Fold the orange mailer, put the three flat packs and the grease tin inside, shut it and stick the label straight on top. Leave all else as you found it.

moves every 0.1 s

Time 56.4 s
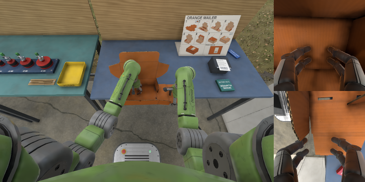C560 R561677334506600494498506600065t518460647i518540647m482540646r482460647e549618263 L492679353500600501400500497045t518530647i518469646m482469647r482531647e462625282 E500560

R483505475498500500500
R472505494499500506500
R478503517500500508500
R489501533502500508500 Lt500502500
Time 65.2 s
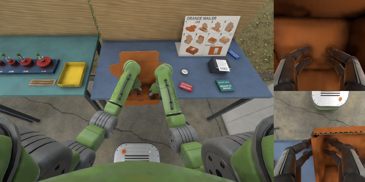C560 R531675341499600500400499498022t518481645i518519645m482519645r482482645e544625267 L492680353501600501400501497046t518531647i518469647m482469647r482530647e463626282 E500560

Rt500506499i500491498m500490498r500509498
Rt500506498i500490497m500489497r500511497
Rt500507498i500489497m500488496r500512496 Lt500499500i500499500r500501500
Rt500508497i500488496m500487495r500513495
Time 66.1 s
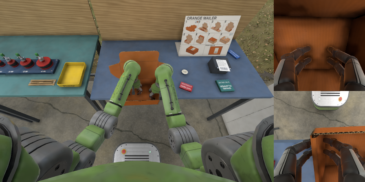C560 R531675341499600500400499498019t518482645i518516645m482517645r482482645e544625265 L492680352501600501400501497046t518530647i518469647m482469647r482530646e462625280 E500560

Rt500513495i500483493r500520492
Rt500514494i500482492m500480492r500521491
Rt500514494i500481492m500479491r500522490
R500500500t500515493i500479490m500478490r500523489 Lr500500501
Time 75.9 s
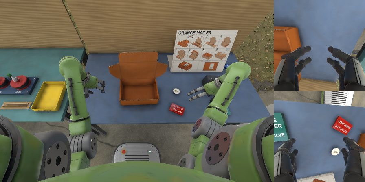C560 R600662330483599500402483496126t518427646i518573646m482573646r482427646e564612269 L438649339508598518400509496045t519531646i518470647m482469647r482530647e446620258 E500560

R552505486500499491500
R552505486500500491500
R551506486501500491500
R549508486501500492500
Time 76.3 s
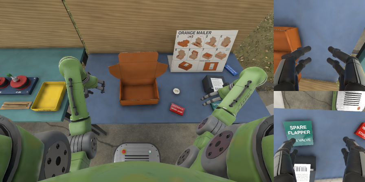C560 R622665324494600500400494495126t518427647i518573646m482573646r482427646e571615271 L438649339508598518400509496045t519531646i518470647m482469647r482530647e446620258 E500560

R546509487501500493500
R538515490500500495500
R527519492500500496500
R514513495
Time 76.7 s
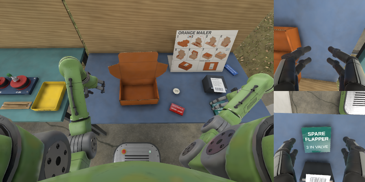C560 R636672320499600500400499495126t518427647i518573646m482573646r482427646e578618272 L438649339508598518400509496045t519531646i518470647m482469647r482530647e445620258 E500560

hold
R500499499
hold
hold
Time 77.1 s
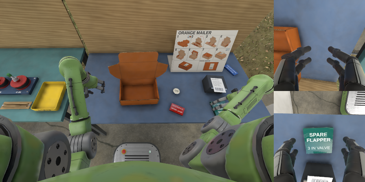C560 R637672320500600500400500495126t518427647i518573646m482573646r482427646e578619272 L438649339508598518400509496045t519531646i518470647m482469647r482530647e446620259 E500560

hold
R500506501t500505500i500495500m500495500r500506500
R501512501
R501514500t500504500i500495500m500495500r500505500
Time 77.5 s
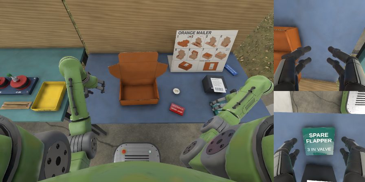C560 R638675321500600500400500495120t518432647i518568647m482568647r482433647e579620272 L438649339508598518400509496045t519531646i518470647m482469647r482530647e446620258 E500560

R500514500t500503500i500495500m500495500r500505500
R500513500t500503500i500495500m500495500r500505500
R499511499i500495500m500495500r500505500
R499507499t500503500i500495500m500495500r500505500
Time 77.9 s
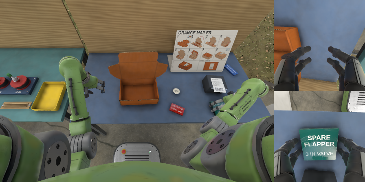C560 R638681321500600500400500495111t518435647i518562647m482562647r482439647e579622272 L438649339508598518400509496045t519531646i518470647m482469647r482530647e446620258 E500560

R499502499t500503500i500495500m500495500r500505500
Rt500503500i500495500m500495500r500505500
Rt500504500i500495500m500495500r500505500
Rt500504500i500495500m500495500r500505500
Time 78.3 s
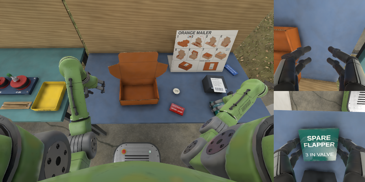C560 R638681321500600500400500495101t518440647i518557647m482557647r482443646e578622272 L438649339508598518400509496045t519531646i518470647m482469647r482530647e446620258 E500560

Rt500504500i500499500m500501500r500501500
Rt500504500i500501500m500501500
Rt500502500
Rt500509501i500482501m500482501r500517501
Rt500519500i500465498m500465498r500533498
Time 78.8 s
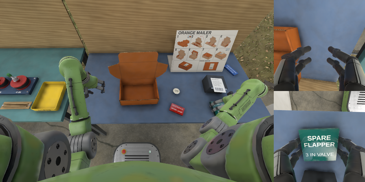C560 R638681321500600500400500495095t518444647i518555647m482555647r482445647e578622272 L438649339508598518400509496045t519531646i518470647m482469647r482530647e446620258 E500560

Rt500529498i500454493m500454493r500545494
Ri500457494m500457494
R500496499r500545494
R499490499
R499473500
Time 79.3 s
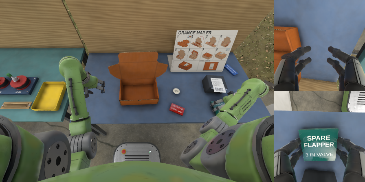C560 R638680321500600500400500495091t518445647i518553647m482553647r482446647e578622272 L438649339508598518400509496045t519531646i518470647m482469647r482530647e446620258 E500560

R499460500
R500469499
hold
hold
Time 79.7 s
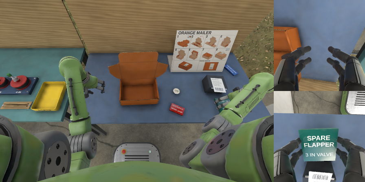C560 R638669321501600500400501495091t518445647i518553647m482553647r482446647e579618272 L438649339508598518400509496045t519531646i518470647m482469647r482530647e446620259 E500560

hold
R479491505
R459484509i500459494m500459494r500543494
R449485511t500527499i500460495m500460495
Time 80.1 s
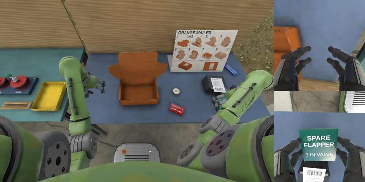C560 R629666323501600500400501495091t518445647i518553647m482553647r482446647e573617271 L438649339508598518400509496045t519531646i518470647m482469647r482530647e445620258 E500560

R447490512e475502494
R447493512t500526499m500461495r500542495
R448494512
R448494513
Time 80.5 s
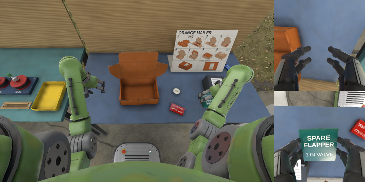C560 R608662329501600500400501495092t518445647i518553647m482553647r482446647e563618268 L438649339508598518400509496045t519531646i518470647m482469647r482530647e446620259 E500560

R447494512
R447494512
R447493512
R447493512
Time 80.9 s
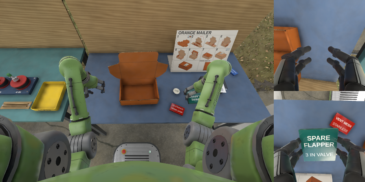C560 R586660334501600500400501495092t518445647i518553647m482553647r482446647e556615265 L438649339508598518400509496045t519531646i518470647m482469647r482530647e446620259 E500560

R448494512
R448494512
R448494513
R447494512i500461495r500541495e490495507
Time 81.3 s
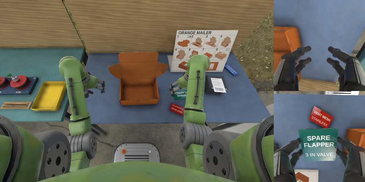C560 R564658340501600500400501495092t518445647i518553647m482553647r482446647e551612266 L438649339508598518400509496045t519531646i518470647m482469647r482530647e446620259 E500560

R447494511e489496509
R447494510e489496509
R447496508
R447497505
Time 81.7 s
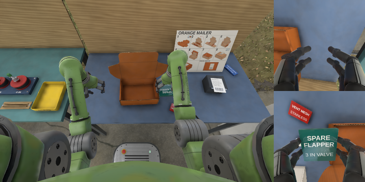C560 R541656344501600500400501495092t518445647i518553647m482553647r482446647e546611270 L438649339508598518400509496045t519531646i518470647m482469647r482530647e446620258 E500560

R447498502500501501500
R447499501
R446499501
R446499501
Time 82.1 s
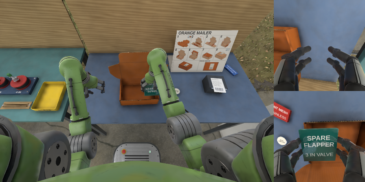C560 R518656346501600499400501496092t518445647i518553647m482553647r482446647e539608273 L438649339508598518400509496045t519531646i518470647m482469647r482530647e446620258 E500560

R448499501
R451502501
R456508502
R472524504
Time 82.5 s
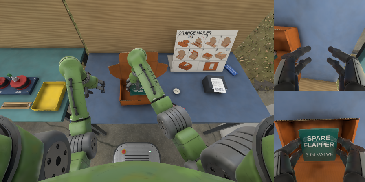C560 R497658347501600499400501496092t518445647i518553647m482553647r482446647e531606279 L438649339508598518400509496045t519531646i518470647m482469647r482530647e446620258 E500560

R488539506
R498546504
R501543501
R502532499
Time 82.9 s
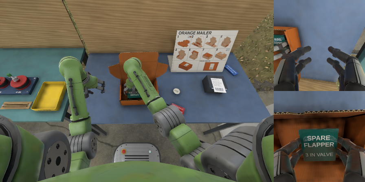C560 R494675348501600499400501496092t518445647i518553647m482553647r482446647e529613281 L438649339508598518400509496045t519531646i518470647m482469647r482530647e446620258 E500560

R502518499502500501500
R502508499
hold
hold
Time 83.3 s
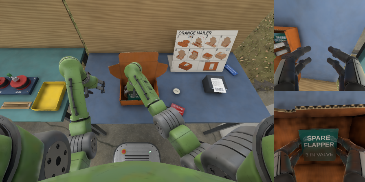C560 R494680348500600500400500496092t518445647i518553647m482553647r482446647e529616280 L438649339508598518400509496045t519531646i518470647m482469647r482530647e446620258 E500560

R501499500
Rt500519500i500471498m500471498r500531498
R501500499t500507501i500490501m500490501r500511501
R501501499t500499500i500501500m500501500r500499500
Rt500499500i500501500m500501500r500499500
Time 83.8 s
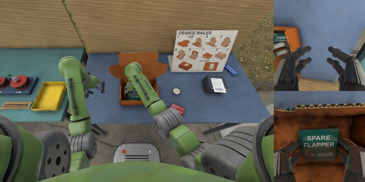C560 R494681349500600500400500496096t518443647i518555647m482556647r482443646e529616280 L438649339508598518400509496045t519531646i518470647m482469647r482530647e446620258 E500560

R501496499t500499500i500501500m500501500r500499500
R500478499t500499500i500501500m500501500r500499500e500495501
R500457499t500495500i500504500m500504500r500496500e499488501
R501448496t500491499i500510500m500510500r500490500
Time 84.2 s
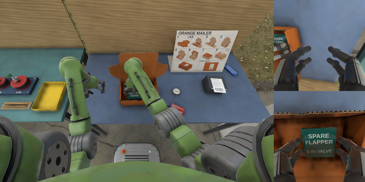C560 R494670348500600501400500496104t518439647i518559647m482559647r482440646e530614279 L438650339508598518400509496045t519531646i518470647m482469647r482530647e446620258 E500560

R505451493499502500500t500493500i500508500m500508500r500492500
R518465493499511500500t500497500r500497500
R533479495499520500500t500501500
R544491497499526500500
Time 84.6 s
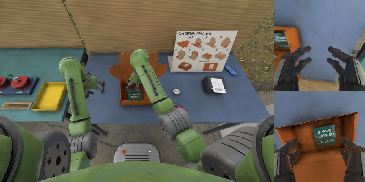C560 R503657346499600501401499516114t518435647i518565647m482565647r482435647e533608277 L438650339508598518400509496045t519531646i518470647m482469647r482530647e446620258 E500560

R551497498499530500500e519502490
R553499497499532499500e518507490
R553499497500532499500e517507491
R552499498500532499500e515507493
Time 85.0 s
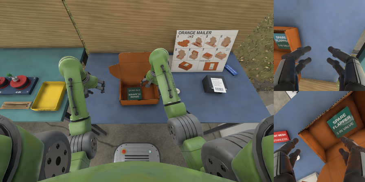C560 R525655346499600501419499559114t518435646i518565647m482565647r482435647e541609272 L438649339508598518400509496045t519531646i518470647m482469647r482530647e446619258 E500560

R552501498500532499500e514506495 Le500500501
R551504500499532499500e513503497
R550507503499532500500e512502502 Le500498500
R548512507500531500500
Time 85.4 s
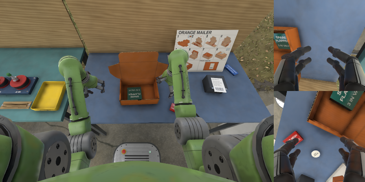C560 R547657347499600500456500590114t518435646i518565647m482565647r482435647e547610271 L438649339508598518400509496045t519531646i518470647m482469647r482530647e446619259 E500560

R546517511500531499500
R542520513500528499500
R538522513501524499500
R531523510501515499500
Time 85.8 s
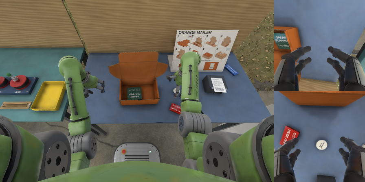C560 R565667352499600499493501600114t518435646i518565647m482565647r482435647e552612276 L438649339508598518400509496045t519531646i518470647m482469647r482530647e446619258 E500560

R524521508501506499500
R513513504
R503504501501500499500
hold
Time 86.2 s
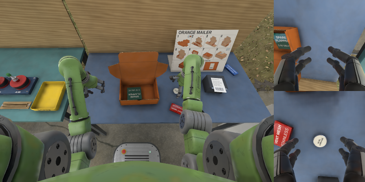C560 R569671353500600500496500600114t518435646i518565647m482565647r482435647e554614278 L438648339508598518400509496045t519531646i518470647m482469647r482530647e446619258 E500560

hold
hold
hold
R501506500t500506500i500495500m500495500r500506500
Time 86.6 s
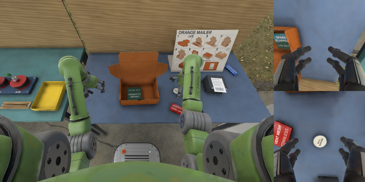C560 R569671354500600500496500600113t518436646i518565647m482565647r482435647e554614278 L438648339508598518400509496045t519531646i518470647m482469647r482530647e446619258 E500560

R501513501t500511500i500489500m500489500r500511500
R501515500t500511500i500488500m500488500r500512500
R500514500t500507500i500488500m500488500r500512500
R500513500t500504500i500488500m500488500r500512500
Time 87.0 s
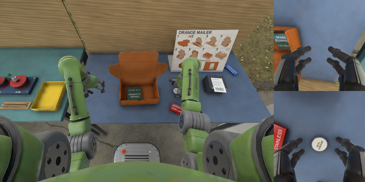C560 R570678354500600500496500600087t518448646i518551647m482551647r482450647e554616279 L438648339508598518400509496045t519531646i518470647m482469647r482530647e446619258 E500560

R500512499t500504500i500488500m500488500r500512500
R499507499t500506500i500488500m500488500r500512500
R500502499t500508500i500488500m500488500r500512500
Rt500509500i500488500m500488500r500512500
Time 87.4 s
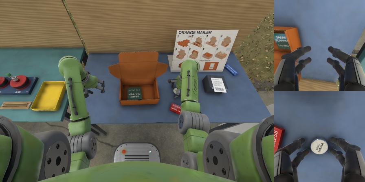C560 R570681354500600500496500600065t518455646i518536647m482536647r482464647e554617279 L438648339508598518400509496045t519531646i518470647m482469647r482530647e446619258 E500560

Rt500509500i500488500m500488500r500512500
Rt500510500i500488500m500488500r500512500
Rt500512500i500488500m500488500r500512500
Rt500512500i500493500m500493500r500507500
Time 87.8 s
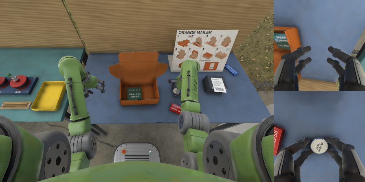C560 R570681354500600500496500600039t518469647i518524647m482525647r482474647e554618279 L438648339508598518400509496045t519531646i518470647m482469647r482530647e446619258 E500560

Rt500512500i500500499m500501499r500499499
Rt500512500i500501499m500502499r500499499
Rt500504498i500487496m500486496r500514496
Rt500509496i500473491m500472491r500525492
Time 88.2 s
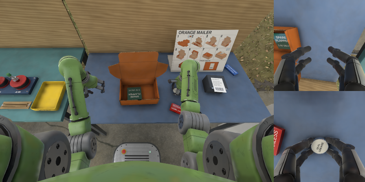C560 R570681354500600500496500600030t518476646i518523646m482525647r482475646e554618279 L438648339508598518400509496045t519531646i518470647m482469647r482530647e446619258 E500560

R500499499t500513494i500468487m500466487r500529489
R500496499t500515494i500473489m500470488r500530488
R500491499m500472489r500531488
R500474499i500475490m500473489
